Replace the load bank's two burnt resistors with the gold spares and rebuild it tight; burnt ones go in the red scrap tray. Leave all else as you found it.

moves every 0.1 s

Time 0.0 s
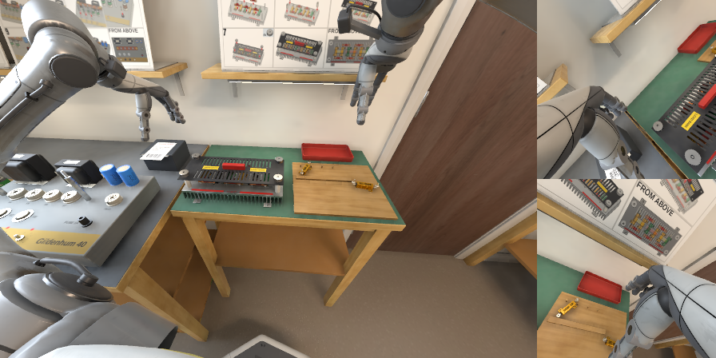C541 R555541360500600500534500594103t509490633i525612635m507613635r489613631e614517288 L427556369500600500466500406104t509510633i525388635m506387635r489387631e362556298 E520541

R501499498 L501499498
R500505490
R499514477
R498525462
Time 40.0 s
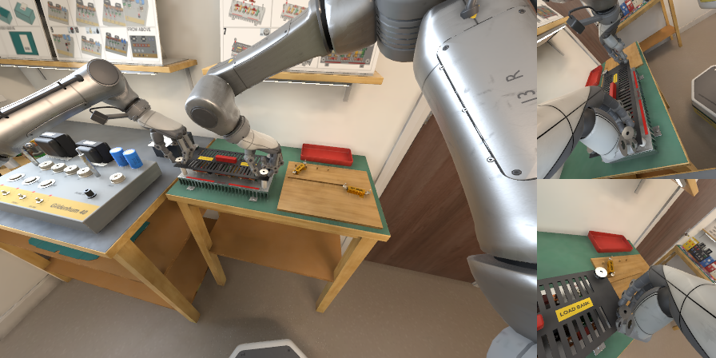C542 R497582350500600500595500532017t516535634i526569635m506568635r489544567e547493318 L429582366499600500400499495018t516465634i526431635m507431634r489456567e366548290 E495541

R502499499500441500500t501515495i498491497r500501497 L501499498501443500500t501484495m499507498r500499497
R502499499500442500500t500514495m500493497r500501497e545492495 L502499498501446500500t501485495i499508498r500499497
R502499499500442501500t500514495r500501497 L502499498501448499500t501485495r500499497
R502499499500442501500t500515496 L502499498501448500500t501485495
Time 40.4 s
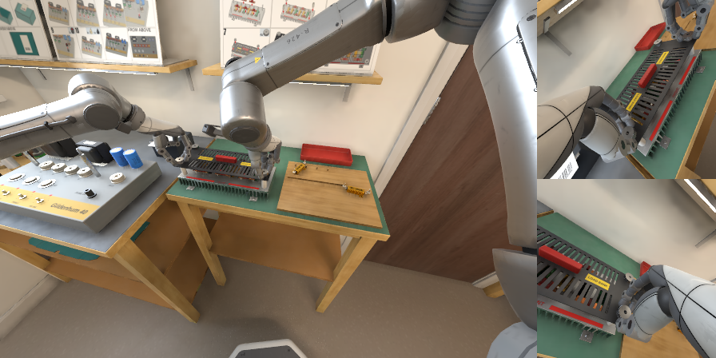C541 R497582351500600500530500596017t516534634i526568635m506568635r489545563e565490316 L429582366500600499440499420018t516465634i526431635m506430634r489455562e359543279 E495541

R502499499500442501500t500515496r500501498e561514498 L502499499501447500500t501485495r500499498
R502499499500443501500t500515496 L502499499501445500500t501485496
R501498499500456501500t500508498i499496499m500497499 L501498499501455501500t500492498i499504499m500504499
R501498499500477501500t500500499i500499500m500499500r500499501 L501497500500475501500t500501500i499500500m500501500r500501501
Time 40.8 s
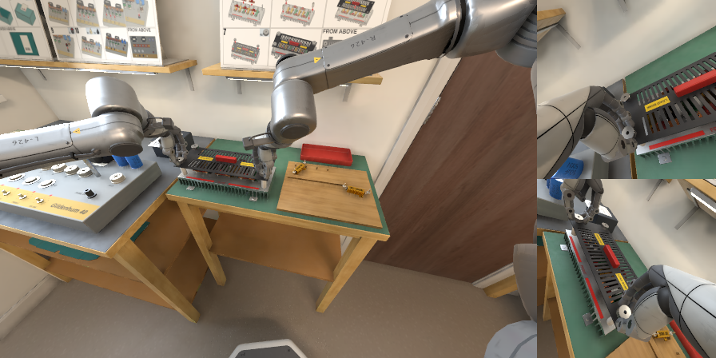C541 R497582350500600500455500590018t516534634i526569635m506568635r489546561e587496315 L429582366501600500507500400018t516465634i526431635m506430635r489454560e361543284 E495541

R500497499500505501500t500499500i500501500m500501500 L500497499500504501500i500499500m500499500
R499497498499533500500e467484501 L499497498500533501500
R499497498500551500500t500500499i500501500m500501500 L498497498500550500500t500500499i500499500m500499500
R499498499500558500500t500499500i500501500m500501500e436482503 L498498499500554499500i500499500m500499500
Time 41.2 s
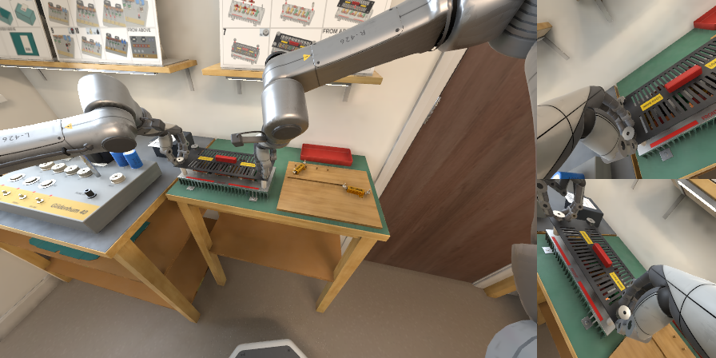C541 R497582350499600499487501599021t516533634i526570635m506571635r489544562e578492316 L429581366499600499475499403022t516466634i526429636m506428635r489455561e359543280 E495541

R500499500500560500500t500498500i500502500m500502499 L499499500500554499500t500502500i500498500m500498500
R501500500500560499500 L501498500500552499500m500498499
R501500499500560498500 L502498501500553499500i500499499
R501501499500560498500t500498500r500499504e450513507 L501499501500556499500t500502500r500500502
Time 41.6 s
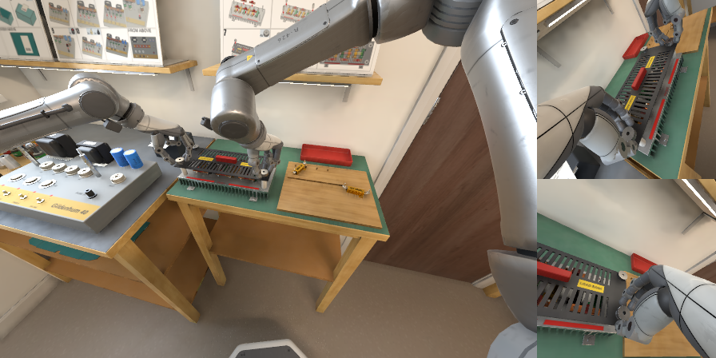C541 R497582351499600500565501576025t515531634i526572635m506572634r489544562e556490318 L429581366499600500416499446025t516468634i526427635m506426634r489455561e360544282 E495541

R501502499500560499500t500502501i500496500m501498501r500499510 L501500500500558499500t500499501i500505500m501502501r500501510
R501502500500560499500t500503501i500495500m501497501 L502500500500559500500t500497500i500503500
R501501500500547499500t501504501i500495500m501496501r500500505 L503499500500547500500i500504501m500503501
R501500499500524499500t501505500i499500500m500495500 L503499499499525500500t501496500i499500500e520500522
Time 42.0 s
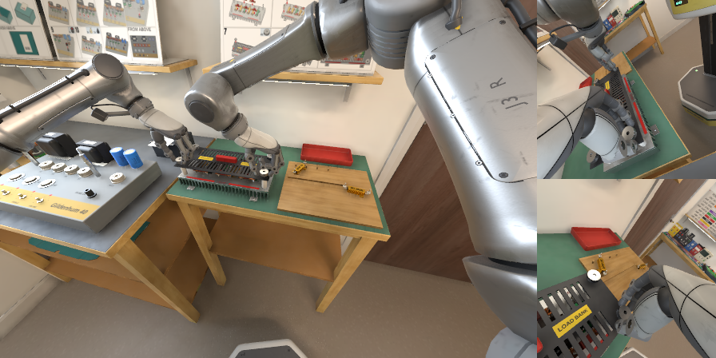C542 R497582351500600500600500508021t515532635i526569636m507571636r489543571e544497320 L429582367501600501402500519022t516467634i526429636m507428635r489456571e371549297 E495541

Rt500504498i499498499m500498499 Lt500498500i499501500
R500498497500501500500t501511497i499495499m499496498r500500498 Lt501491497i499504498m500503498r500500498
R501499498t502516494i499490497m499493496r500500497 Lt501485495i499508498m500506497r500500497
Rt501517495i498489497m500492497r500500497 Lt501484495m500507497r500500497
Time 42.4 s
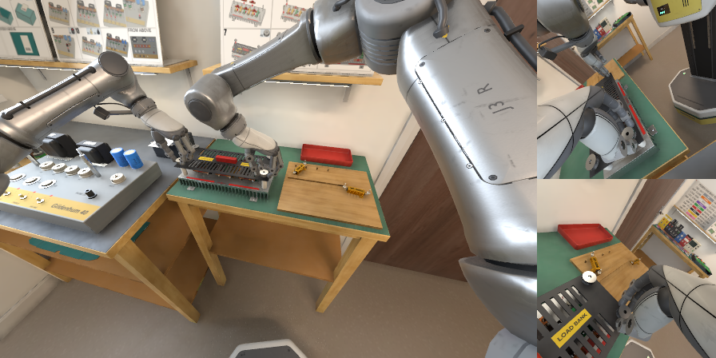C542 R497583351501600500600499502018t516534634i526569636m506569635r489543570e543498321 L429582366501600500403500526019t516465634i525431635m507429635r489456569e373548298 E495541

R501499498500496500500t501517495r500500497 L502499499500496500500t500491497i500504499m500504499r500500497
R502499498500477501500t501517495r500500497e505492495 L502499499500477500500t500491498r500500497
R502499498500456501500t501517495r500500497 L502499498500456501500t500489497i499504499r500500497
R502498497500444500500t501517495i499490497r500501497 L501499497500444501500t500490497r500500497
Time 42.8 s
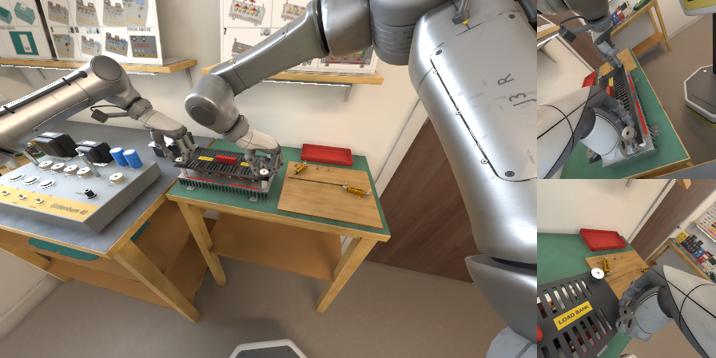C542 R497583350500600500597500523017t516534634i525568636m507569635r489543566e546494319 L429582366500600500400500505018t516465634i526431635m507431635r489456566e367547292 E495541

R502498498500441500500t501517495r500501497e532485492 L501499498501442500500t501489497i499505499m500504499r500499497
R502499499500441500500t501516495r500501497 L502499498501445499500t501487496i499506498m500505498r500499497
R502499499500442500500t501517495r500501497 L502499498501448500500t501486496i499507498m500506498r500499497
R502499499500442501500t501517495 L502500499501450500500t501486496
